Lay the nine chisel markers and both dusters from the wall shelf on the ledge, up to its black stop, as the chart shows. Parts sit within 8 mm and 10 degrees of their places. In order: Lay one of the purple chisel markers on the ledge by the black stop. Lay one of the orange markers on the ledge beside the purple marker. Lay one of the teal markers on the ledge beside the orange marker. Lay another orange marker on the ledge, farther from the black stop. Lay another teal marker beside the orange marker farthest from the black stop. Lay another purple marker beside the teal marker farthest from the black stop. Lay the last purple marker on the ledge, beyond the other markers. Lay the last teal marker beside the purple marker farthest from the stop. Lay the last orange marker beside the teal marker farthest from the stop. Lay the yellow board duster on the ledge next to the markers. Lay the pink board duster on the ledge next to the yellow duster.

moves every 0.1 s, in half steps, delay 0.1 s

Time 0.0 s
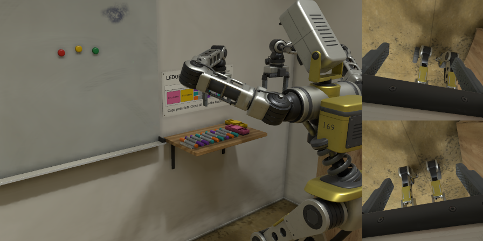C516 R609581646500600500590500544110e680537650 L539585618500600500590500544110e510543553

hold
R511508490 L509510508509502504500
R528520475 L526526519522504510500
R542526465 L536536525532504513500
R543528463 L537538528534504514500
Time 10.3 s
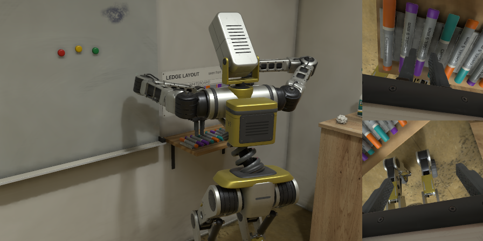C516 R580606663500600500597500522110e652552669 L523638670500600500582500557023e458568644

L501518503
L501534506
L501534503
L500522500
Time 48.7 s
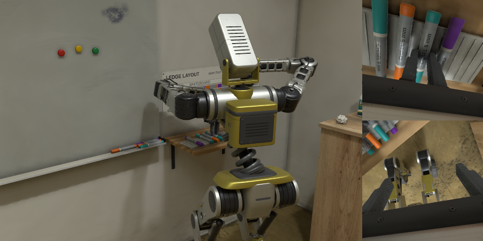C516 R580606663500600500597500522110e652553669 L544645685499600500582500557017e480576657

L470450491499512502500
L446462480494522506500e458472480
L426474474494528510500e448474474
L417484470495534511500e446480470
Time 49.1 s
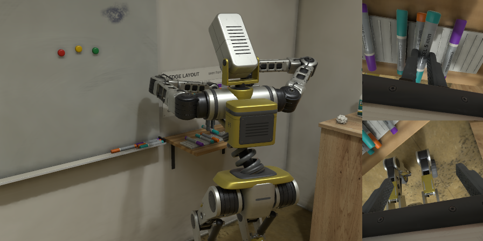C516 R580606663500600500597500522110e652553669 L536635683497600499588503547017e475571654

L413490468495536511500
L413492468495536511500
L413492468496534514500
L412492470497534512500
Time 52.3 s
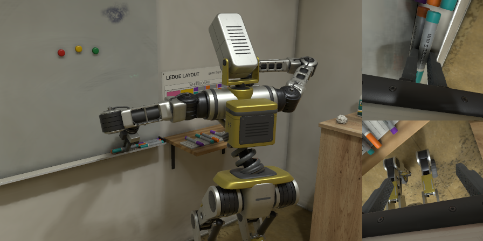C516 R580606663500600500597500522110e652553669 L432647650471587541550550429017e436585557

L497500508
L500500504500502500510
L499500502502502501506
L500500500
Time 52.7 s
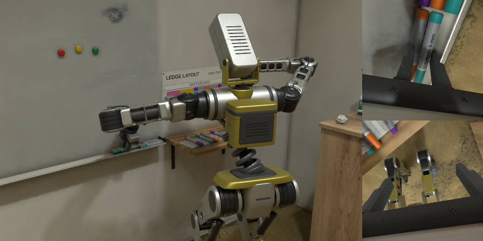C516 R580606663500600500597500522110e652553669 L432647651472587541549550429027e435585559

hold
hold
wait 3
L506474490
L520450484498496499500
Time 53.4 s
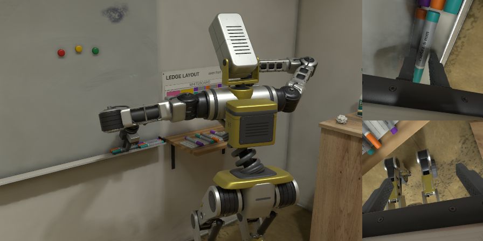C516 R580606663500600500597500522110e652553669 L432647651471586541549550429023e435585559

L547452497495486497500
L571466515493476496500
L586476529493468493500
L591482532491464492500
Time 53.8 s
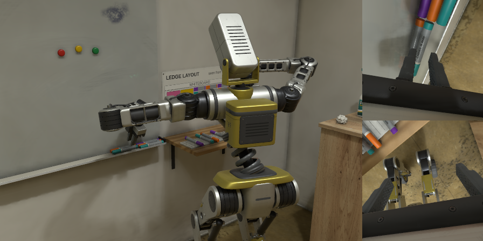C516 R580606663500600500597500522110e652553669 L441638651469588536557547433023e434583563

L593484533492464490500e487452642
L592486531492464490500e503446640
L591486532492464490500
L593488533493464488500
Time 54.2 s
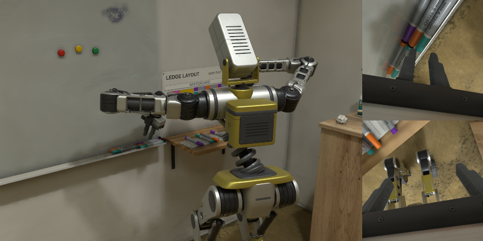C516 R580606663500600500597500522110e652553669 L461634658467592522576540448023e431573593

L593490533496464488500
L591492532496464488500
L592494531496466488500e552480593
L594496532499466487500
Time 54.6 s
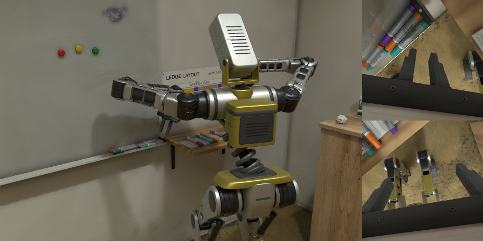C516 R580606662500600500597500522110e652553669 L481632665471595510590531469023e439567619

L593498533499464487500
L591502532499464487500
L591504532500466488500
L591506532500466488500e563502557
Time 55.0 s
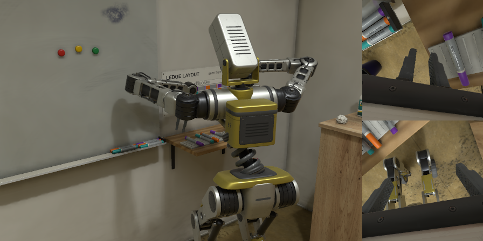C516 R580606663500600500597500522110e652553669 L501632672478597501597522494023e452565637

L591508532501464487500
L591512532503464488500
L591512532503466488500
L593512533503466488500
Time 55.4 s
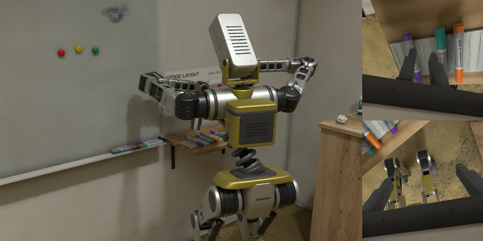C516 R580606663500600500597500522110e652553669 L521633679486599497597514521023e465567649

L591512532506466487500
L589514531508466488500e565510528
L585512531506466490500
L575510527505472492500
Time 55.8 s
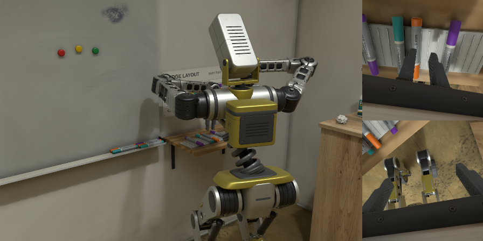C516 R580606662500600500597500522110e652553669 L541636686496600498589505545023e480571656

L545506515504484493500
L514502504502494497500
hold
hold
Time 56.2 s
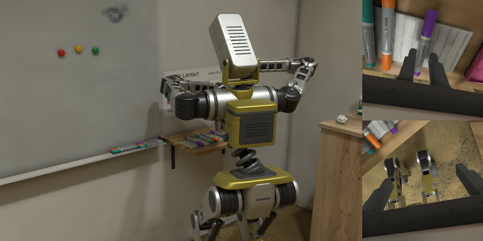C516 R580606662500600500597500522110e652553669 L551638690500600500582500558023e487572659

L499518502
L501534503
L501534503
L500524500
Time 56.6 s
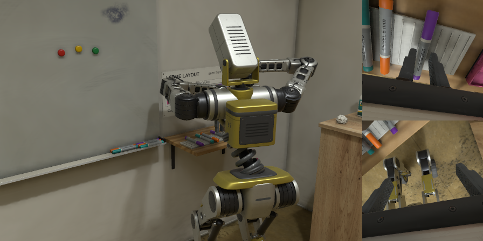C516 R580606663500600500597500522110e652553669 L551641690500600500582500558023e488575659

L498516499
L500508500
L500502500
hold
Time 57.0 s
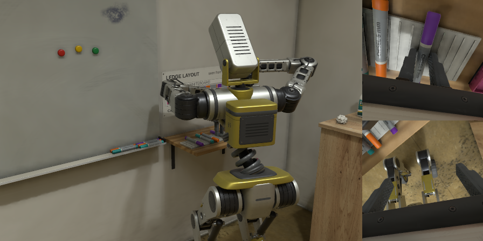C516 R580606663500600500597500522110e652553669 L551645690500600500582500557023e488577659

L500500500500500500489
hold
hold
hold
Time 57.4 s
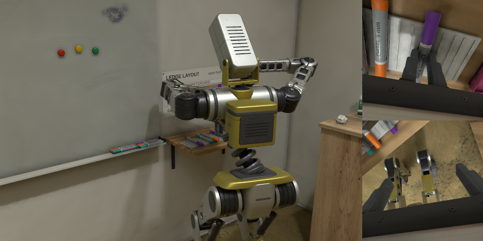C516 R580606663500600500597500522110e652553669 L551645690500600500582500557017e488577659

L500500500500500500494
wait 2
L500476500
L495454497500498500500e489470495
L472450489501490498500e463466488
L445460479503480495500e436468478
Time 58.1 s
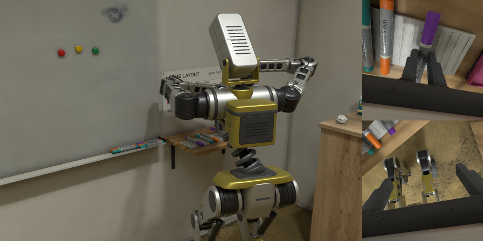C516 R580606663500600500597500522110e652553669 L550639690500600500581499559017e487574659

L424474470506470494500e411478464
L413484465506466494500e403488454
L407488464504464493500e404492446
L407490464505464496500
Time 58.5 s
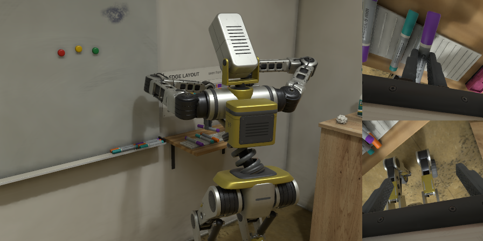C516 R580606663500600500597500522110e652553669 L533634683504600505566493575017e469569651

L408492462505464496500
L408492462507464497500
L407494464507464497500
L407496464507464497500
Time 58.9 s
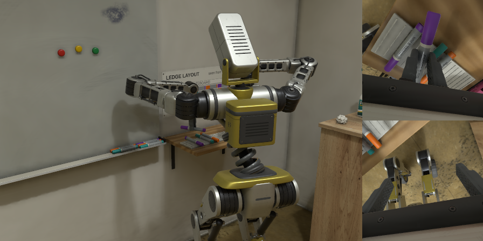C516 R580606663500600500597500522110e652553669 L513632675506599512543487589017e450568636

L408500462507464497500e440506404
L408500462508464498500e450510401
L408502465508464498500e456516395
L407504464507464500500
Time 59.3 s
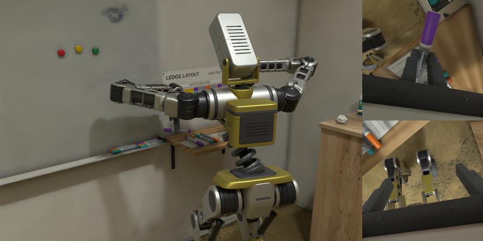C516 R580606663500600500597500522110e652553669 L493631667504598519517480597017e436570614

L408508462509466501500
L410510463509466501500
L408512465509464501500
L407514464508464503500
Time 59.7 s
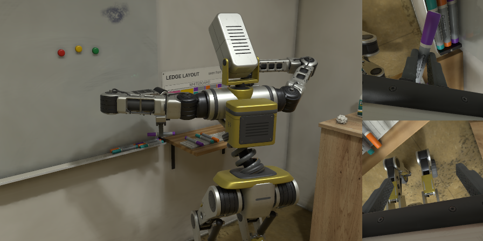C516 R580606662500600500597500522110e652553669 L473633659498596526491474596017e430576590

L407516464508464503500
L407516464508464503500
L407516464507464504500e520520420
L410516463507464504500e521520430
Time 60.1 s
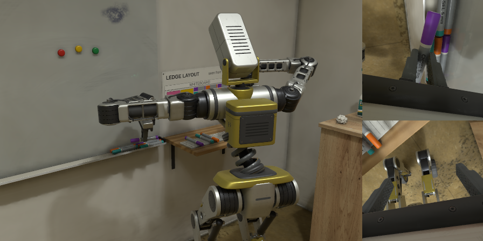C516 R580606663500600500597500522110e652553669 L453637650489595530466468588017e432581569

L416514468507466504500e521518442
L426512471507472504500
L457506482503484502500
L485502493
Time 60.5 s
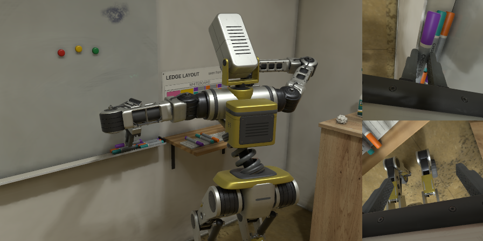C516 R580606663500600500597500522110e652553669 L436640644479593531448463577017e437584556

hold
hold
L498514506
L496528509
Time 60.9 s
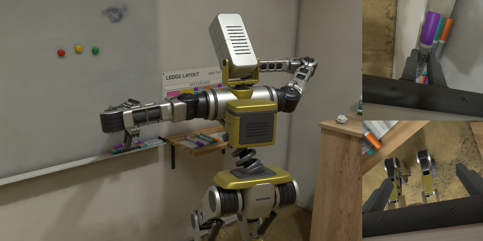C516 R580606662500600500597500522110e652553669 L435640643479593531447463576017e437584555

L494532510
L495528511
L499518513
L502510511
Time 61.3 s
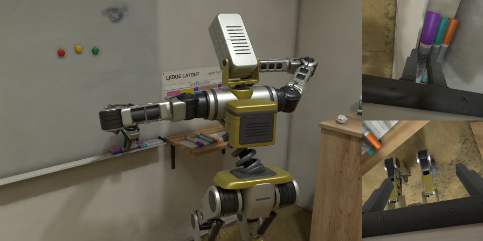C516 R580606662500600500597500522110e652553669 L434646646479593531447463576017e436583558

L503504507
L501500503500500500510
L500500500500500500506
hold
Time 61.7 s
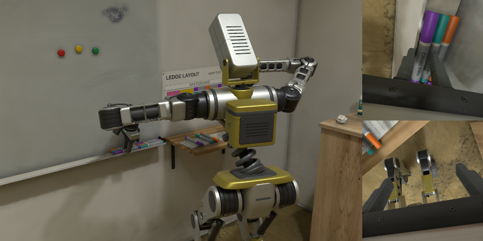C516 R580606663500600500597500522110e652553669 L434647647479593531447463576027e435583560

hold
hold
hold
L507472493
L515446488500504500500
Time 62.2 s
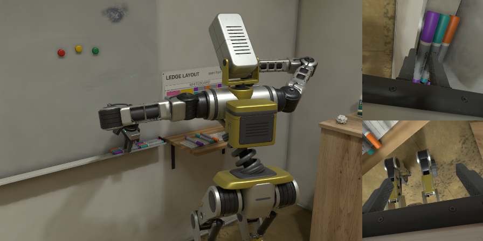C516 R580606663500600500597500522110e652553669 L435647647479593531447463576023e435583560

L537446495497516498500
L557464508492528497500
L566478516492536497500
L567484517492538497500
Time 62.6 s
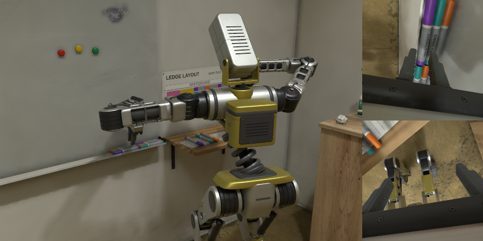C516 R580606662500600500597500522110e652553669 L442637647483594531456465583023e435583559

L566486516491538496500
L567486517491538496500
L567488517491536496500
L567490517491536499500
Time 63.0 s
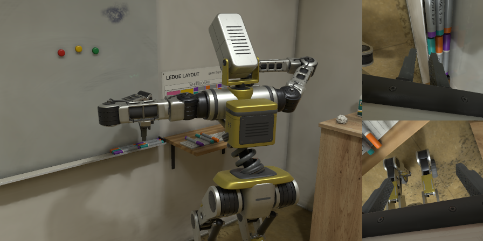C516 R580606663500600500597500522110e652553669 L457634650494596528481472594023e432581568

L567492517491538499500
L567494517490538501500
L567496517490538501500e498476573
L567498517490538501500
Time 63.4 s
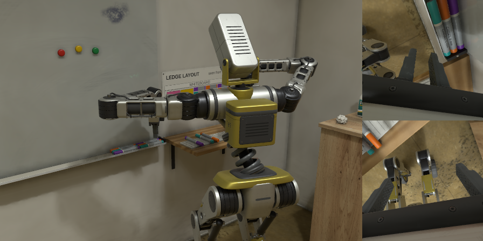C516 R580606662500600500597500522110e652553669 L471632654501598521508479597023e430578583

L566500519492536502500
L567506517492536502500
L567508517492538502500
L567510517492538502500
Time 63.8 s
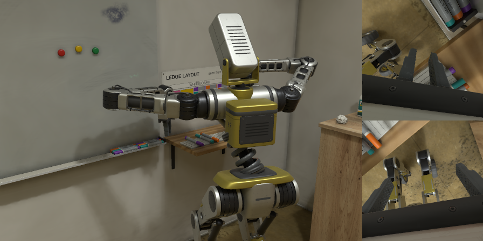C516 R580606663500600500597500522110e652553669 L486632658504599513535486593023e432573601

L567512517492538505500e530482583
L566514516492536505500
L565512518494536506500
L567514517494538506500
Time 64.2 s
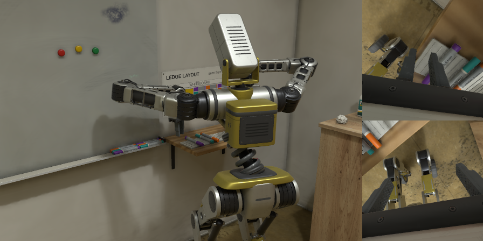C516 R580606662500600500597500522110e652553669 L501635662504600506560493579023e438570619

L567514517494538506500
L561514516494534506500
L538508510498522503500
L514502504
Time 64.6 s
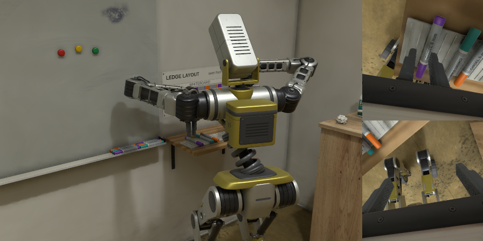C516 R580606663500600500597500522110e652553669 L515638665500600500580500560023e450570636

hold
hold
L500516500
L498532499
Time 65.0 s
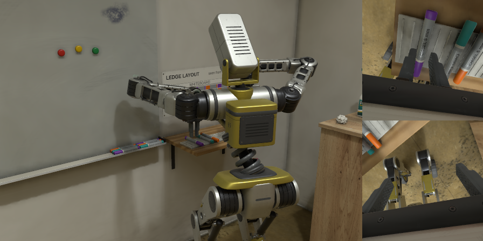C516 R580606663500600500597500522110e652553669 L517638666500600500582500557023e451570638

L499532497
L500522500e501504503
L500514500
L500510500
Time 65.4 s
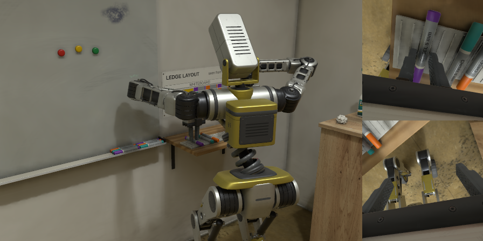C516 R580606663500600500597500522110e652553669 L516644666500600500582500557023e452573638

hold
hold
L500498500500500500489
hold
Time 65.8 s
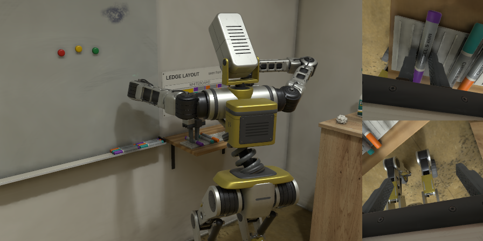C516 R580606663500600500597500522110e652553669 L516645666500600500582500557023e452573639

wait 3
L500500500500500500494
hold
hold
L500476500
L496452500499502502500
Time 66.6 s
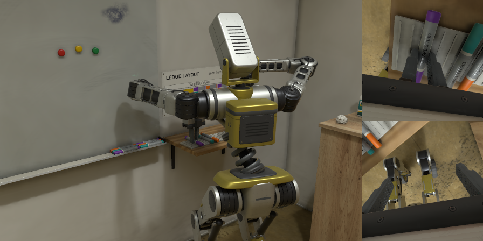C516 R580606663500600500597500522110e652553669 L516645666500600500582500557017e452573639

L470450491498512503500
L444462480496522507500
L424474475495530508500
L416484472494534510500
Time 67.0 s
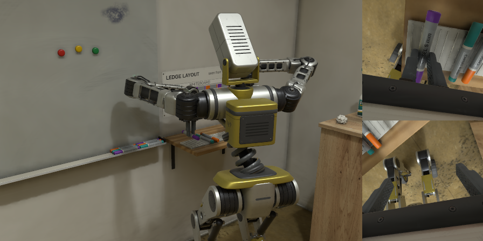C516 R580606663500600500597500522110e652553669 L510636664497600499587503550017e448569633

L411490472495534511500e460492434
L411492472497534512500
L411492472496536514500
L411492472496536514500
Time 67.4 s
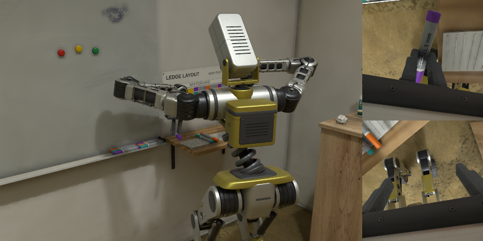C516 R580606662500600500597500522110e652553669 L491633657489599498596511526017e438568618

L411492472499536513500
L410494470500536512500
L410498470500536512500
L411500472500536514500
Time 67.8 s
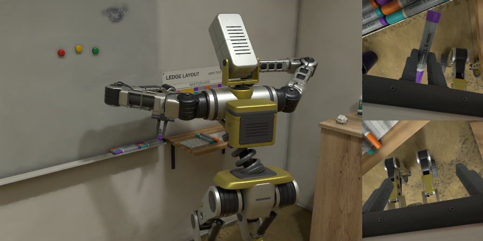C516 R580606663500600500597500522110e652553669 L472631651480598501598520499017e432571600

L411502472503536514500
L412504470501536513500
L412508470501536513500
L411510472504536512500
